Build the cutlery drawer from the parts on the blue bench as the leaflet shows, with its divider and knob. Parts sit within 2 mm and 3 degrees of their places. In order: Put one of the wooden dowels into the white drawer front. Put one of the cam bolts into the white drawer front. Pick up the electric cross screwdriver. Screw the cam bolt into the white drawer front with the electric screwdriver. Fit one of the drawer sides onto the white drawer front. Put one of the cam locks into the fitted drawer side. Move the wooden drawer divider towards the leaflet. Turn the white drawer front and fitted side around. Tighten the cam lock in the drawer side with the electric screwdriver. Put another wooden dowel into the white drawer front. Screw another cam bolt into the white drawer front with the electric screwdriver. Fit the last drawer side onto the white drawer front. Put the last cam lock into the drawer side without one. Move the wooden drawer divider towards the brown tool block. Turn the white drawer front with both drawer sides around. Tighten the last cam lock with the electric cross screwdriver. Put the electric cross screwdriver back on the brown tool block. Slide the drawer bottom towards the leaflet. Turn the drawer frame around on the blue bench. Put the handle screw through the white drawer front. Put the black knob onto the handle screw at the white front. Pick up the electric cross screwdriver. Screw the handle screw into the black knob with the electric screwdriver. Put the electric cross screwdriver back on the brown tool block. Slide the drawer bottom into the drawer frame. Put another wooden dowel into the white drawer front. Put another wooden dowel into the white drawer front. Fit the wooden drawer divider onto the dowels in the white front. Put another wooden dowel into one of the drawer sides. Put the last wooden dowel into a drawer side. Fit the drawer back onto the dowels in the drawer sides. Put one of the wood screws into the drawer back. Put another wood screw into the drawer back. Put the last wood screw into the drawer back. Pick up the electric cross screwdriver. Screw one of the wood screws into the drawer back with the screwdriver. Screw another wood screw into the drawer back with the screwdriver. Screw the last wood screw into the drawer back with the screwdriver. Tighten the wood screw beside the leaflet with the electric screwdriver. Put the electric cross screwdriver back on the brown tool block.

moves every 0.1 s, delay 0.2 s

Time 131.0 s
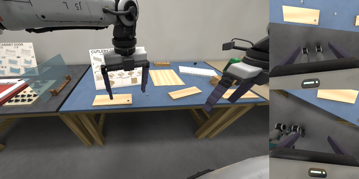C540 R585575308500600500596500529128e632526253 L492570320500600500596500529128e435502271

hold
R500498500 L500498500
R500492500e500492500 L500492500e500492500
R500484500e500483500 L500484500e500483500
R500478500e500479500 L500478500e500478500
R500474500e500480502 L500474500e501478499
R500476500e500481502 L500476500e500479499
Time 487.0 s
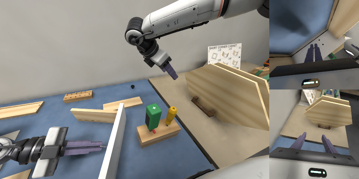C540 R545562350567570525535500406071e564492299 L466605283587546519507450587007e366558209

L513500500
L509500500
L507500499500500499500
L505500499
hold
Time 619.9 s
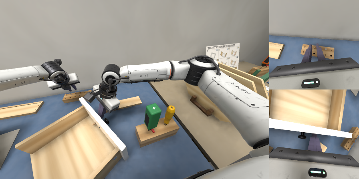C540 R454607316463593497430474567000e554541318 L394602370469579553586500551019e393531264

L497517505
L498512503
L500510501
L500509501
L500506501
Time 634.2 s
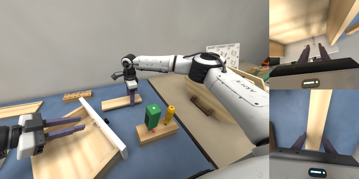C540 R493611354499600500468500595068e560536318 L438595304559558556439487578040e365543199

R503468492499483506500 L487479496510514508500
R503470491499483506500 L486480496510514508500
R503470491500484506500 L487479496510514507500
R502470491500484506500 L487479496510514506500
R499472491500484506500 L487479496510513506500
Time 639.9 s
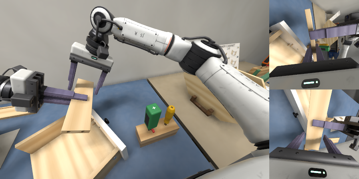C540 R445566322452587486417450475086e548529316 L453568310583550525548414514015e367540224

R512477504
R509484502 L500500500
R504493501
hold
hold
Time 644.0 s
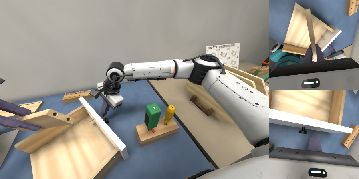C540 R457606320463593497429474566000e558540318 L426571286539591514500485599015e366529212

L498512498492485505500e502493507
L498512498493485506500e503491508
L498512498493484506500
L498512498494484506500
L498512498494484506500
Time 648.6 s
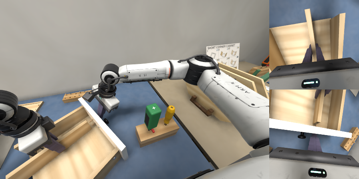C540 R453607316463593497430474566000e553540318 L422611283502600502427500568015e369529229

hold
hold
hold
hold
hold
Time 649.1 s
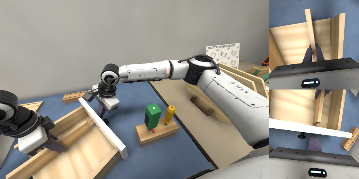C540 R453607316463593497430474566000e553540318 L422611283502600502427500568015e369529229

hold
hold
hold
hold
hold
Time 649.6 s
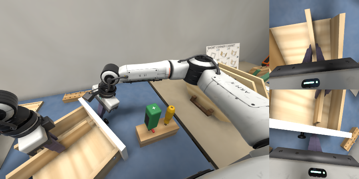C540 R453607316463593497430474566000e553540318 L422611283502600502427500568015e369529229

hold
hold
hold
hold
hold
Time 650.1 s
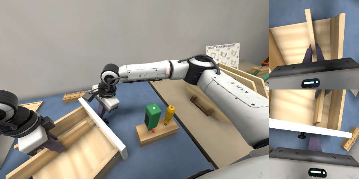C540 R453607316463593497430474566000e553540318 L422611283502600502427500568015e369529229

L503500503
L506500506501500500500e503496507
L506500506e504495508
L505499506
L506499506
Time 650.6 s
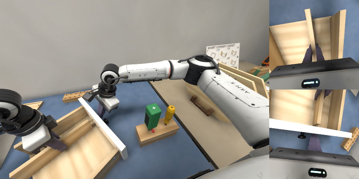C540 R453607316463593497430474566000e553540318 L424611285501600502427500568015e371528232

L507499507
R498500497
L504499505
hold
hold
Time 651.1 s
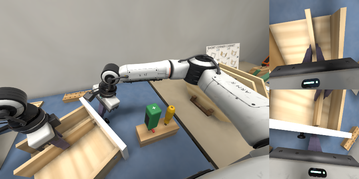C540 R454607317464593498430474566000e554540318 L425611286502600502427500569015e371528234

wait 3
R495499493 L503498504502500499500
R493499491498498502500 L503498504502500498500
R492499489497498503500 L504497506503500498500
R491499487497498503500 L507496509504500497500
R490499485497498503500 L510496512
R489499484496497504500 L511495513505500497500
R488499483 L510495513
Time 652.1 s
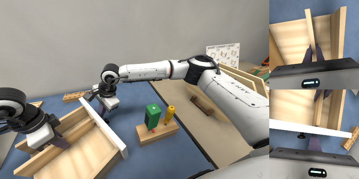C540 R454607317464593497430474567000e553540318 L425611287502600502427500569015e371528234

hold
R488498483 L509496511504500497500
hold
L508496510503500498500
R490499485497497503500 L505497507501500500500
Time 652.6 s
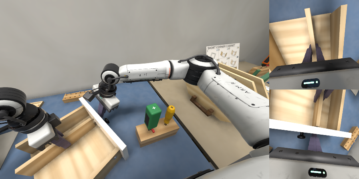C540 R454607317463593497430474567000e554540318 L426611287503600504427500569015e371528233

R492499487 L503498503499500501500
R494500491498498502500 L500499500
R497500495499500501500 L499499499
R498500497 L499499499
hold
hold
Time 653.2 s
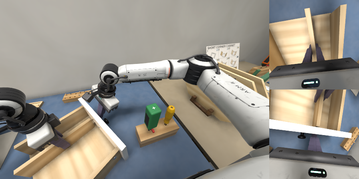C540 R453607316464593498430474566000e553540318 L425611286503600503427500568015e371528233

hold
L500500500499500501521
hold
hold
hold
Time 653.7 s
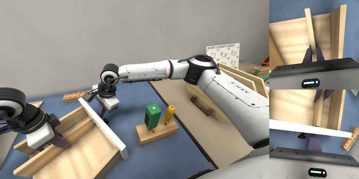C540 R453607317463593497430474566000e553540318 L425611286503600503427500568016e371528233

hold
hold
L499492499
L499479499
L497469498501500499464
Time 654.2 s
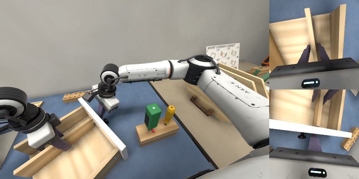C540 R453607316463593497430474566000e553540318 L425610286502600502427500568036e371527233

L494464495501500497500
L486470491501498492500
L477485486502496487500
L470496482503495483500
L469499481503494482500
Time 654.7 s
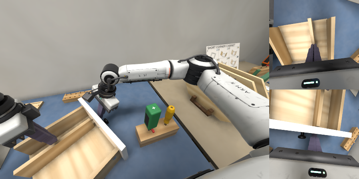C540 R453607316463593497430474566000e553540318 L419595283513599505425507566000e366528217

L469498481502494483500
L469498481502495483500
L469499481502495483500
L469498481501495483500
L471499482501495482500
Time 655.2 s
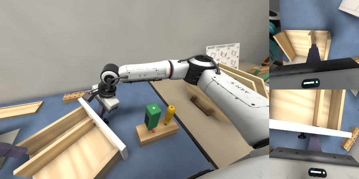C540 R453607316463593497430474566000e553540318 L402594272545588513425530559000e366542189

L474500483501496482500
L484507484501496483500
L499516486500496483500e505507490
Re499497500 L511524487500496483500e504509492
L517528489500496482500
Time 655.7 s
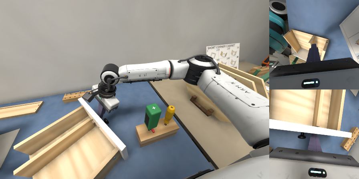C540 R453607316463593497430474566000e553540318 L392596263571568519434553553000e369546179

L518527490500497483500
L517524491499498486500
L512517495499498491500
L505508498500499496500
hold
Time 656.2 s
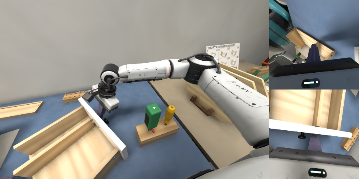C540 R453607316463593497430474566000e553539318 L400609258586546523449570550000e369547180

hold
hold
hold
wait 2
L505500503
L509500506
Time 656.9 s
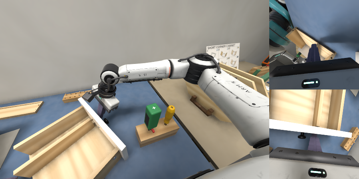C540 R453607316463593497430474566000e553539318 L401610258586545523450571550000e368547180

R497500496499499501500 L509500507
R495499493498499502500 L507499506501499499500
R493499490497498502500 L507498507
R491499487497498503500 L509497509502499499500
R489499485497498504500 L511497511
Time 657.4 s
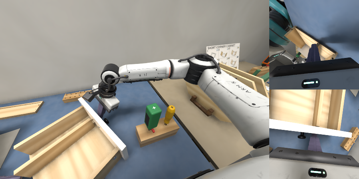C540 R453607317463593496430475567000e554540318 L403610260586545524450571550000e368547181

R488498482496497504500 L513496512502499498500
hold
hold
R487499481
hold
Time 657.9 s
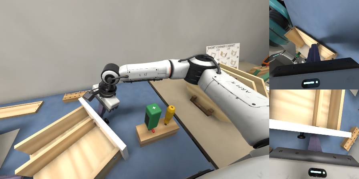C540 R453607317463593497430474567000e554540318 L404610260586545524450571549000e368546181

R486499479495496505500 L513496513503499498500
R480499469493494507500 L522494522505498497500
R475499461491493509500 L528493528505497496500
R500500500500500500500 L500500500500500500510
L499500499500501501505
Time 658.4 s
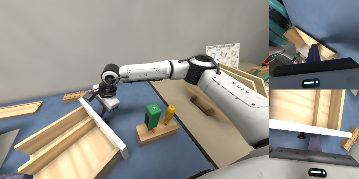C540 R453607317462593496430474567000e554541318 L405610262586544525450571550000e368546182

R504503507501501498500
hold
L506500504501499499500
L501500500
hold
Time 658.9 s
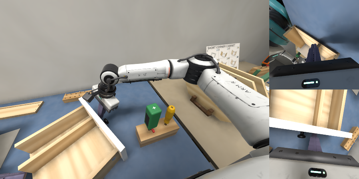C540 R453608317464593497430475566000e553539318 L405610262586545524450570550000e368546182

R499499497499500501500 L500499501
R498498494498499502500 L500499501
R497498493 L501499501
L501499501
hold
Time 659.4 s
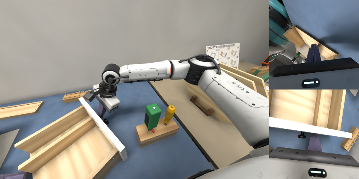C540 R453607316462592496430474567000e554540318 L405610262586544524450570550000e368546182

hold
R495500492498498502500 L504499504500499499500
R493499489498498503500 L506498506501499499500
R490499485497498504500 L509497509502499499500
R486499480496496505500 L512496512503499498500
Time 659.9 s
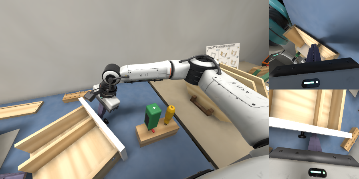C540 R454607316462592496430474566000e555541318 L405610262586544525449571549000e368546182

R479498469493494507500 L520494520504497497500
R474497462491494508500 L525492525505497496500
R500500500500500500500 L500500500500500500500
hold
hold
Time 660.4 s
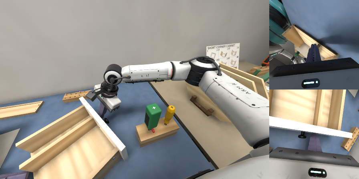C540 R454606316461592496430474566000e555540318 L404610262586544526449571549000e368546181

hold
hold
R498498498 L500495501501501500500
R496497496 L500493502501503500500
R496498495500499500500 L499495502
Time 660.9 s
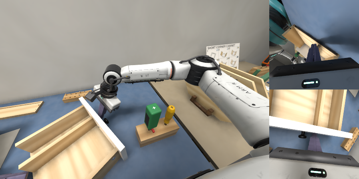C540 R454607317461592496430474566000e555541318 L405611262586545525449571549000e368546181

hold
hold
hold
R494499493498499502500 L502499504501499499500
R492499490498498502500 L505498507
R490499485497497503500 L507497509502498499500
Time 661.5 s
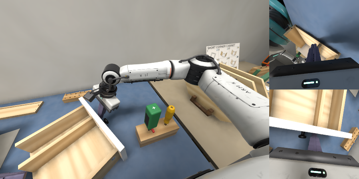C540 R454607316462593496430474566000e554541318 L405610262586545523450571550000e368546182

R487499480496497504500 L511496513503498498500
R479498469493495507500 L518495520504497497500
R474497462491493509500 L523493525505497496500
R500500501500500500500 L500500500500500500500
hold
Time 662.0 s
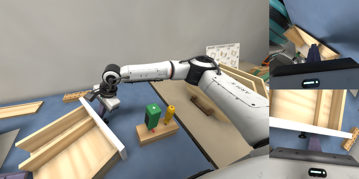C540 R454607316461592495430474567000e554542318 L407610263586543526450571549000e368546183

hold
hold
hold
R498499497 L497500501500501500500
R496498495500499500500 L497500502500502501500
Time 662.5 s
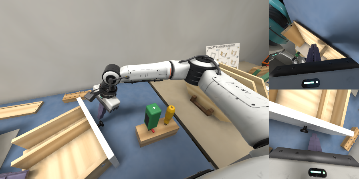C540 R454607317462592496430474567000e555541318 L406610262586544525450571549000e368546182

R497499496
hold
hold
hold
hold
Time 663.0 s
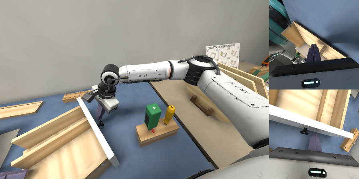C540 R453607315462592496429474566000e554541318 L406610263586545524450570550000e367546183

hold
L500499500
L499499500
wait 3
R498500497499500500500 L504500504
R496499494499499501500 L508499508501500499500
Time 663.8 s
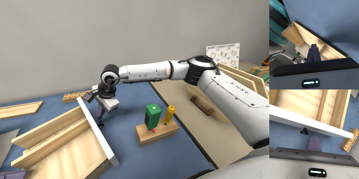C540 R453607315462592496429474566000e554541318 L405610263586545524450570550000e367546183

R494499492498499502500 L508499509501499499500
R493500490497498503500 L508499508501499499500
R489500483496497504500 L513497512503498498500
R483498476495496506500 L518496516504498497500
R488497486497497504500 L510497507501501499500
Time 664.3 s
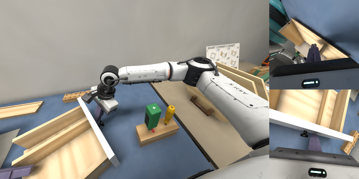C540 R451607313460591493429474566000e553542318 L408610267586543527449570550000e367546184

R496498498501499500500 L500499496498505501500
R509503516504503496500 L490505488497505503500
R509500514502503498500 L490503490498503502500
R506499507501501499500
R502500502
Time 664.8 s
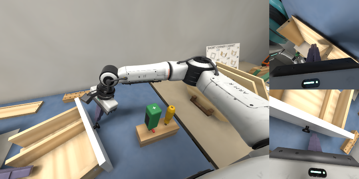C540 R452607315461592495430474566000e553541318 L407610265586544524450570550000e367545184

hold
hold
R501500502 L501500502
R501500503501501499500 L503500503
R501500502 L502500502499500500500
L501500501
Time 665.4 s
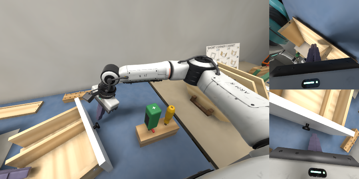C540 R453607316462592496429474566000e554541318 L407610265586544523450571550000e367545185

hold
L500500500
R501500501500499500540 L498500498
R507497506501497499540 L492500491
R511493510502495498540 L485501484
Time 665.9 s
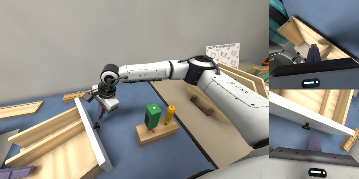C540 R453607316463593496430474566000e554541318 L407610265587545523450571550000e367545185

R508486506504490497540 L479501480
R503482499505485496534 L476501478
R501480496506483496500 L476501480
R501480495506483495500 L480501484
R501479495506483495500 L489500491
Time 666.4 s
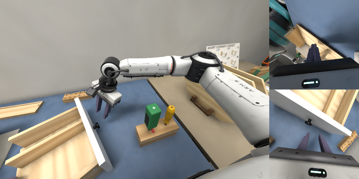C540 R457600318468595496417474550044e553536318 L397610256586545523450571550000e369546180

R500479495506484495500
R501480495505484495500
R501480495505483495500
R500482494504483495500 L500501500
R499485491504483495500
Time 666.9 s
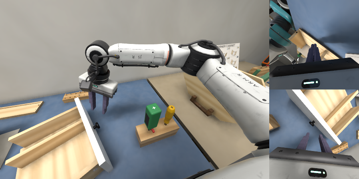C540 R457589315478598498404479518044e546528316 L393610252586545523450571550000e369546179

R499490488504483495500
R499495483503482495500
R498498480503482495500
R498499480503483495500
R498500479502483495500
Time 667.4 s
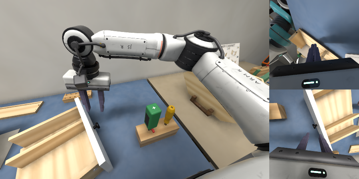C540 R457583308488599499402488484044e538524313 L393610252586545523450571550000e369546180

R498501479502483495500
R498501479502483495500
R498500479501483495500
R498500481501484495500
R499500484500486496500
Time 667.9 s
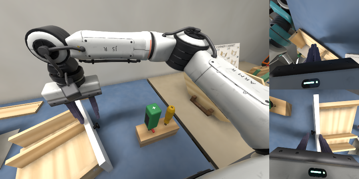C540 R455583297498600501412499452044e529522310 L393610252586545523450571550000e369546180

R499500491500492498500
R500500498500498499500
R500500500
hold
hold
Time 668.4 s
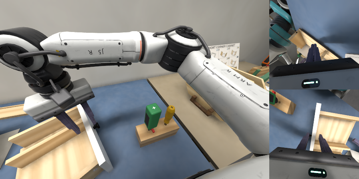C540 R455583291503600502421503439044e526522308 L393610252586545523450571550000e369546180

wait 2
R500510500
R501521501
R501527501
R501529500
R501528500
